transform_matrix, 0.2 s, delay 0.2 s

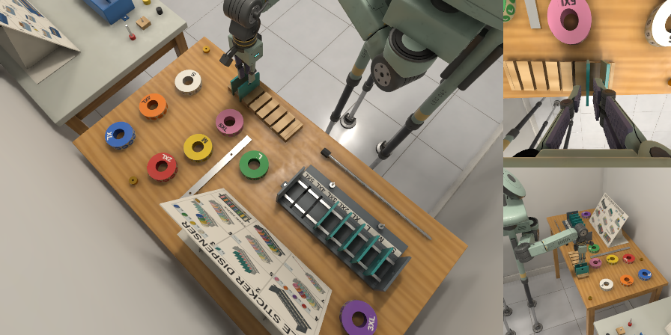R 500 -326 119, -1 0 -100, -4 -100 0, 20. Base. Camera 896 109 904, -22 -26 -94, -70 72 -3
matrix: 0.999 -0.038 -0.006 0.500 -0.038 -0.999 0.003 -0.326 -0.006 -0.003 -1.000 0.119; gripper: 0.020
base: 0.000 0.000 0.000

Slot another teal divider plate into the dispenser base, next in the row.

matrix: 0.999 -0.043 0.000 0.499 -0.043 -0.999 0.000 -0.327 0.000 0.000 -1.000 0.110
